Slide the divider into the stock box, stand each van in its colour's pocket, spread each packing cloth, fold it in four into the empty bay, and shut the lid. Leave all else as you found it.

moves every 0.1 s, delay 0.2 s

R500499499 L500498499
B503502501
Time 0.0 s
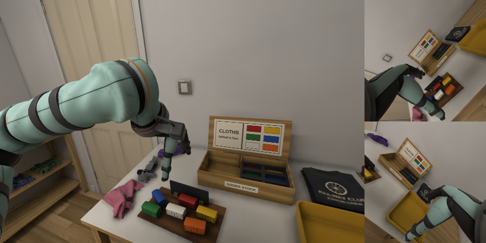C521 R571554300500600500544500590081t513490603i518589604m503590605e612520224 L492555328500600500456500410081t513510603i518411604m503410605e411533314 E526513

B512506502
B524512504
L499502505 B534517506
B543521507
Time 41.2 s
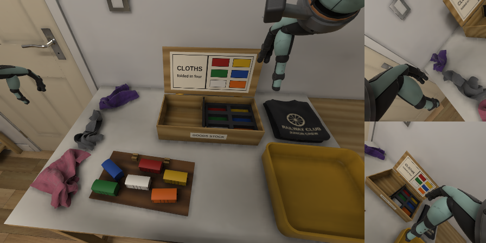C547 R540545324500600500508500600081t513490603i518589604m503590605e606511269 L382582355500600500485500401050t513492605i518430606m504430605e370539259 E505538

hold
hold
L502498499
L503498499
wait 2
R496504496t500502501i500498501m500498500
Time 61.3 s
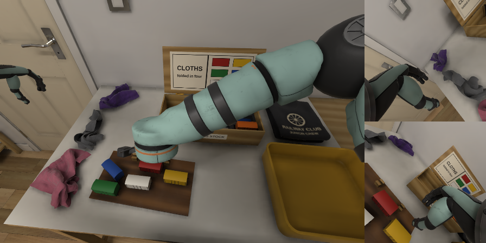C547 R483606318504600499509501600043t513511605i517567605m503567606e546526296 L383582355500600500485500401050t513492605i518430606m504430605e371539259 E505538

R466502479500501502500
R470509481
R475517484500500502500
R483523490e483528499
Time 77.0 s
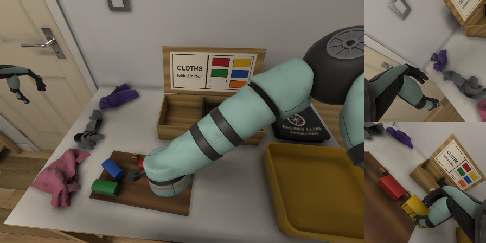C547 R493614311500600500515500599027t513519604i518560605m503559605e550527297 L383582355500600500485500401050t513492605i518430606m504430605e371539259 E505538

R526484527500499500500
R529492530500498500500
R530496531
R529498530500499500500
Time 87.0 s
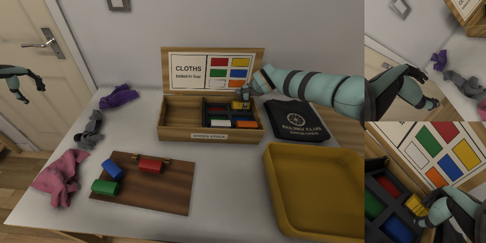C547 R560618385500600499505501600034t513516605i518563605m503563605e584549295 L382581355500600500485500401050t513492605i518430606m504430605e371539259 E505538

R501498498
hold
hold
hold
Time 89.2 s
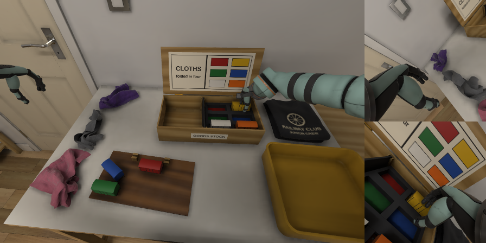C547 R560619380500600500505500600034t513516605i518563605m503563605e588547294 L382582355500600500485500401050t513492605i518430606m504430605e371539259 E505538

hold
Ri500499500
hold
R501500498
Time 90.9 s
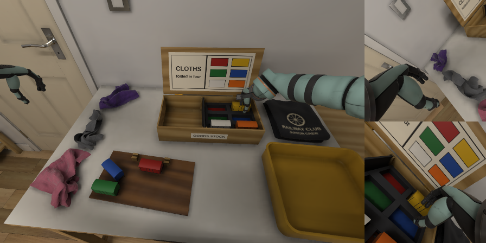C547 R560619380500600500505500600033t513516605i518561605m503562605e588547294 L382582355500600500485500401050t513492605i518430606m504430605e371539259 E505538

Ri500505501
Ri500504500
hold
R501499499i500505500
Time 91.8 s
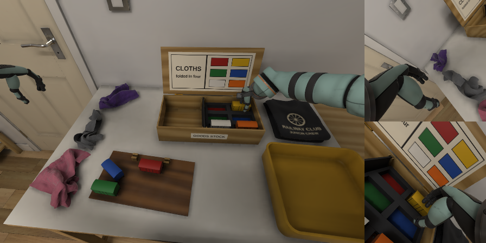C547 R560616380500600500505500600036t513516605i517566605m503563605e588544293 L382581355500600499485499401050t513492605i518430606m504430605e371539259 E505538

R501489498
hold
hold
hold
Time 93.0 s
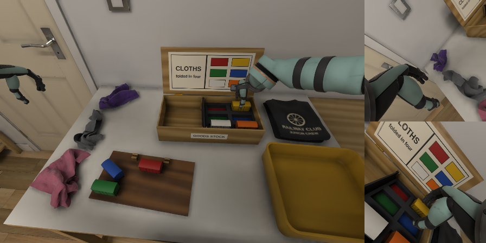C547 R548605372500600500506500600042t513512605i518567605m503567605e588534292 L382581355500600500485500401050t513492605i518430606m504430605e371539259 E505538

R465499475499502501500
R466498475
R465499475500501500500
R465499475500501500500
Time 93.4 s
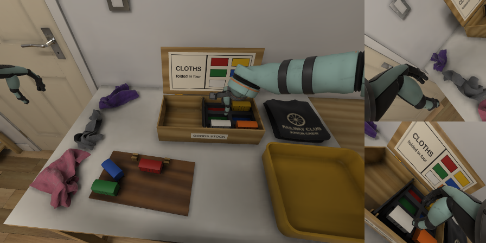C547 R532605361500600500508500600042t513512605i518567605m503567605e583530293 L382582355500600499485499401050t513492605i518430606m504430605e371539259 E505538

R465498475500501500500
R465499475500501500500
R465499475500501500500
R465499475499502500500
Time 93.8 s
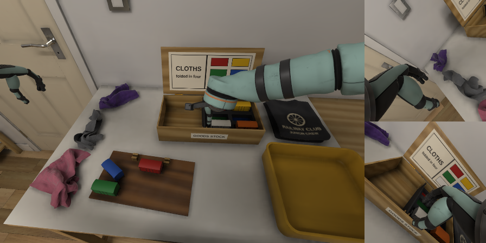C547 R518605352500600501509499600042t513512605i518567605m503567605e576528295 L382582355500600500485500401050t513492605i518430606m504430605e371539259 E505538

R465498476
R465498475500501501500
R465498475
R465499475500501500500
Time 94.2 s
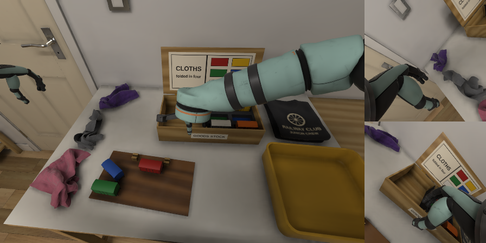C547 R500605340500600500512500599042t513512605i518567605m503567605e561526296 L383582355500600499485500401050t513492605i518430606m504430605e371539259 E505538

R465499475
R465499476500501500500
R466501476500502500500
R468507477
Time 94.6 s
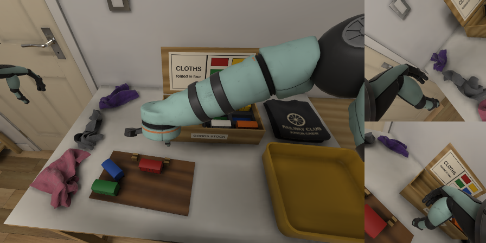C547 R484606329500600500514500599042t513512605i518567605m503567605e546525296 L383582355500600500485500401050t513492605i518430606m504430605e371539259 E505538

R473515480500501501500
R482522486
R490526492
R496526496
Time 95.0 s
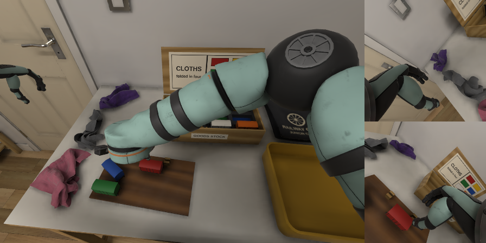C547 R473611322500600500515500599042t513512605i518567605m503567605e536528294 L383582355500600500485500401050t513492605i518430606m504430605e371539259 E505538

R500524498e495522502
R501520499e497521502
R501517499
R501513499
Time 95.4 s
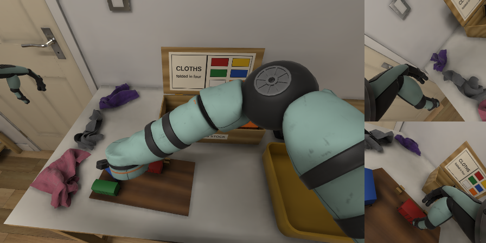C547 R471623320500600500515500599042t513512605i518567605m503567605e531537294 L383582355500600500485500401050t513492605i518430606m504430605e371539259 E505538

R501510499
R501506499
R501503499
hold
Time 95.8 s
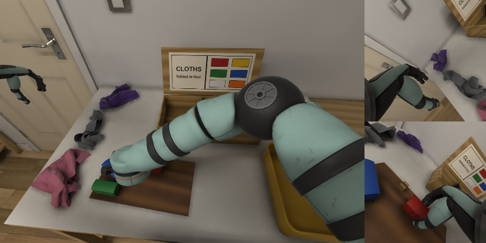C547 R471629321500600500515500599042t513512605i518567605m503567605e530544294 L383582355500600500485500401050t513492605i518430606m504430605e371539259 E505538

hold
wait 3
R501499500
hold
hold
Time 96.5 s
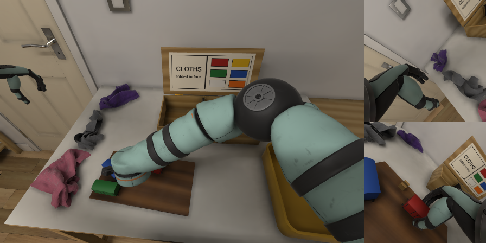C547 R471630321500600500515500599042t513512605i518567605m503567605e529544294 L383582355500600500485500401050t513492605i518430606m504430605e371539259 E505538

R501498499
hold
Rt500504500i500497500m500497500
Rt500506500i500495500m500495500
Rt500506500i500495500
Rt500505500i500495500m500495500
Rt500505500i500495500m500495500
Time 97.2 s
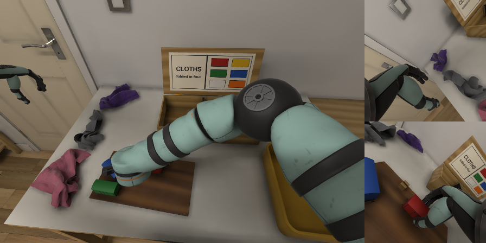C547 R471630321500600500515500599035t513516605i518564605m503564605e529544294 L383582355500600500485500401050t513492605i518430606m504430605e371539259 E505538

Rt500505500i500494500m500495500
Rt500501500i500499500m500500499
Rt500505498i500497499m500500499
Rt501510497i500495498m500499499
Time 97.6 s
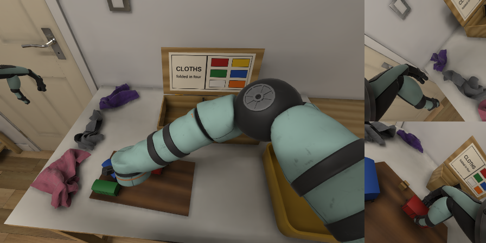C547 R471630321500600500515500599029t513518605i518560606m503560605e529544294 L383582355500600500485500401050t513492605i518430606m504430605e371539259 E505538

Rt501512497i500493498m500497499
hold
Rt501510498m500496499
hold
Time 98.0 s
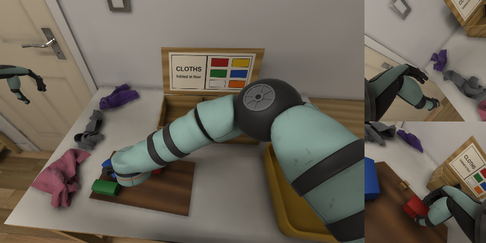C547 R471630321500600500515500599028t513520604i518560605m503561605e530544294 L383582355500600500485500401050t513492605i518430606m504430605e371539259 E505538

hold
R501493499
R501487499
R501480499
R501474499
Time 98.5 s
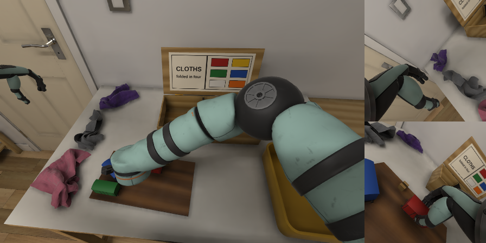C547 R471628321500600500515500599028t513520604i518560605m503560605e530543294 L383582355500600500485500401050t513492605i518430606m504430605e371539259 E505538

R502467499
R503461501
R508460507
R515464514
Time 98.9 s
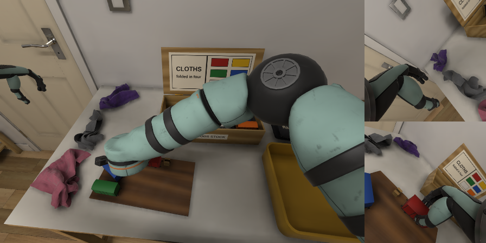C547 R471614321499600500515500599028t513520604i518560605m503560605e533532294 L383582355500600500485500401050t513492605i518430606m504430605e371539259 E505538

R522474521500499500500
R527483526500498500500e528497506
R530491529
R531497530500498500500
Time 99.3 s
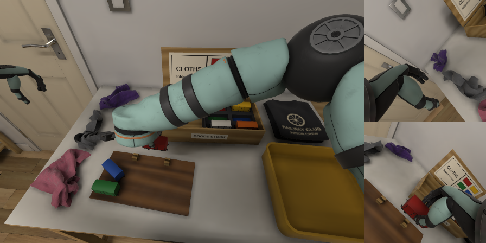C547 R478603329499600500514500599028t513520604i518560605m503560605e540525294 L383582355500600500485500401050t513492605i518430606m504430605e371539259 E505538

R531498530
R531498530501499500500
R531498530501498500500
R531499530
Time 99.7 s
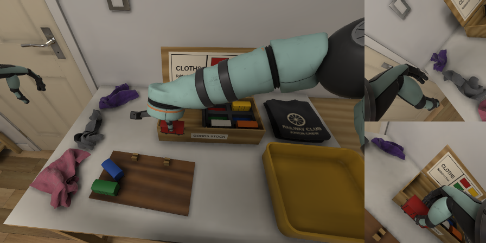C547 R491601343499600500512500599028t513520604i518560605m503560605e553526296 L383581355500600500485500401050t513492605i518430606m504430605e371539259 E505538

R531499529500499500500
R531498529500498500500
R531498530
R531498530501499500500
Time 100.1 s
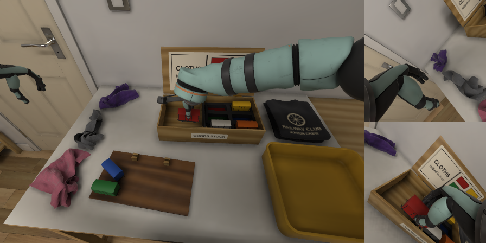C547 R505601357500600500509500600028t513520604i518560605m503560605e562529297 L383581355500600500485500401050t513492605i518430606m504430605e371539259 E505538

R530498530501498500500
R530498530
R531498530501499500500
R531499529501498500500
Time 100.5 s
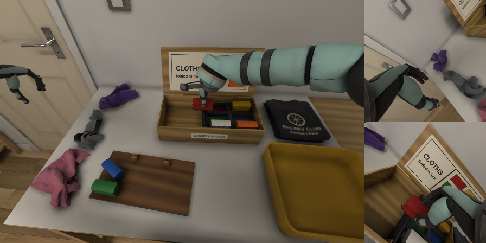C547 R518601371500600500506500600028t513520604i518560605m503560605e568533298 L383581355500600500485500401050t513492605i518430606m504430605e371539259 E505538

R529502527
R526505525501499500500
R520512519501499500500
R514519512
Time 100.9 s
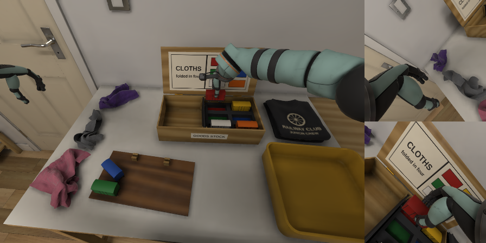C547 R531602384500600500504500600028t513520604i518560605m503560605e569540298 L382581355500600500485500401050t513492605i518430606m504430605e371538259 E505538

R507521505
R502519500
R500516498
R501512498
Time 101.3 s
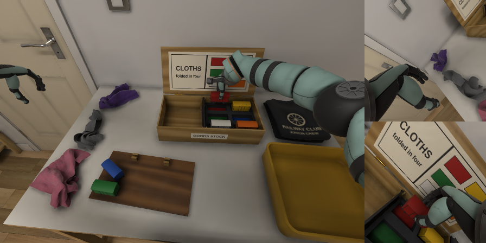C547 R536611389500600500503500600028t513520604i518560605m503560605e566549299 L382581354500600500485500401050t513492605i518430606m504430605e371538258 E505538

R501508497500499500500
R501503498
R501500498
hold
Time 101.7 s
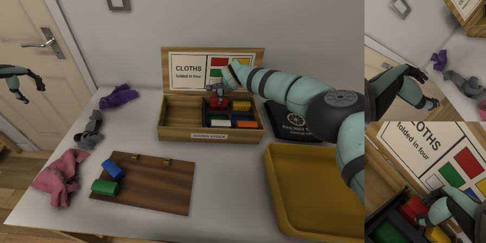C547 R536617390500600500503500600028t513520604i518560605m503560605e564554300 L382581355500600500485500401050t513492605i518430606m504430605e371538258 E505538

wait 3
R501498497
R500498496
hold
hold
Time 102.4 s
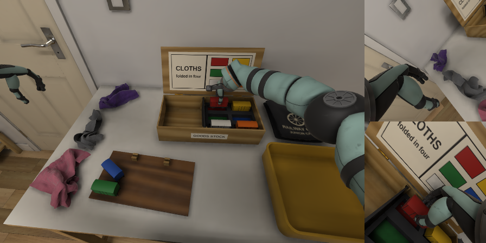C547 R536617389500600500503500600028t513520604i518560605m503560605e565554299 L382581355500600500485500401050t513492605i518430606m504430605e371538258 E505538

hold
R501499498
R501500497502500500500
R501501497503500500500
R501501497504500500500
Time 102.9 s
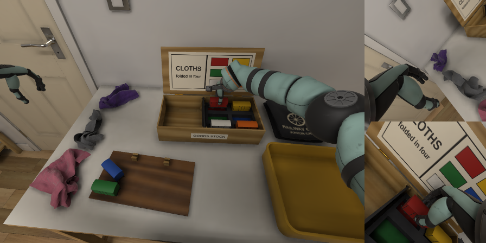C547 R536617389500600502503498600028t513520604i518560605m503560605e566553299 L382581355500600500485500401050t513492605i518430606m504430605e371538258 E505538

R501501497504500500500
R501501496504500500500
R501502496504500500500
R501502497503500501500
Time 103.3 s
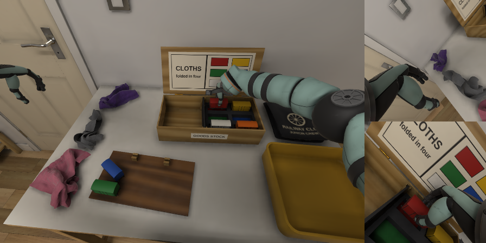C547 R536619389500600507503493600028t513520604i518560605m503560605e568553299 L382581355500600500485500401050t513492605i518430606m504430605e371538259 E505538

R501502497503500501500
R500503497
R500503497502500500500
R501503498
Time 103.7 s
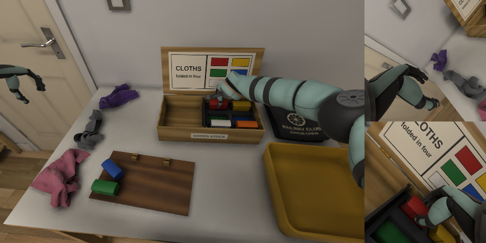C547 R536620389499599511503489599028t513520604i518560605m503560605e570553299 L382581355500600500485500401050t513492605i518430606m504430605e371538259 E505538

R501502498501500500500
R501500497501500500500
R501499498
hold
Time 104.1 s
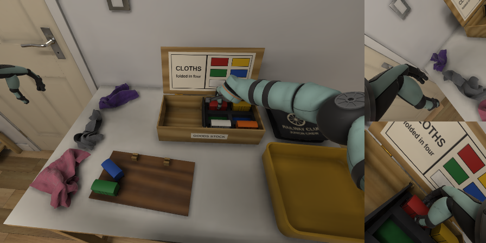C547 R536622388500599513503487599028t513520604i518560605m503560605e570554299 L382581355500600500485500401050t513492605i518430606m504430605e371538259 E505538

hold
hold
Rt500505499i500496499m500498500
Rt500501500i500499500m500499500
Rt500499500i500501500m500501500
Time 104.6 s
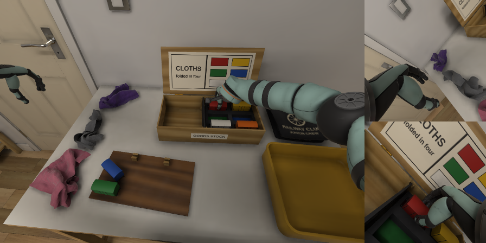C547 R536622389500599513503487599028t513520604i518560605m503560605e570554299 L382581355500600500485500401050t513492605i518430606m504430605e371538259 E505538

Rt500499500i500502500m500502500
Rt500498500i500503500m500503500
R501498498t500497500i500503500m500504500
Rt500497500i500503500m500505500
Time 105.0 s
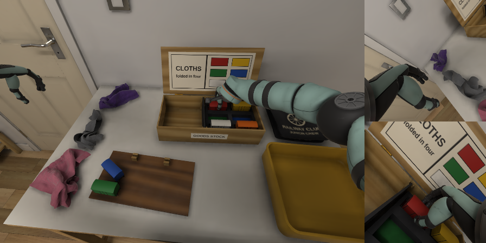C547 R536622389500599514503487599031t513518604i518561605m503561605e570554299 L382581355500600500485500401050t513492605i518430606m504430605e371538259 E505538

Rm500506500
Rm500506500
Rm500507500
hold
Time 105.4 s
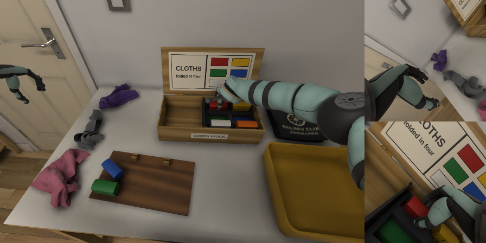C547 R536622389500599514503486599036t513515604i518565605m503562604e570554299 L382581355500600500485500401050t513492605i518430606m504430605e371539259 E505538

R501498499m500507501
Rm500507501
R501498499m500507501
R501498499m500507501
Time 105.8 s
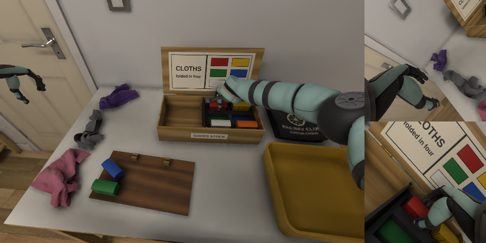C547 R536622389500599514503486599037t513515604i518565605m504564604e570554299 L382581355500600500485500401050t513492605i518430606m504430605e371539259 E505538

R501499499500500500500m500506501
hold
R501499498
hold
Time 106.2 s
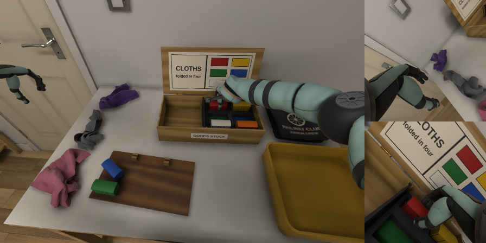C547 R536621389500599514503486599039t513515604i518565605m504567604e570554299 L382581355500600500485500401050t513492605i518430606m504430605e371539259 E505538

Rm500503501
R501497499
R501491499m499502501
R501487498
R500484497t500499500m500497500
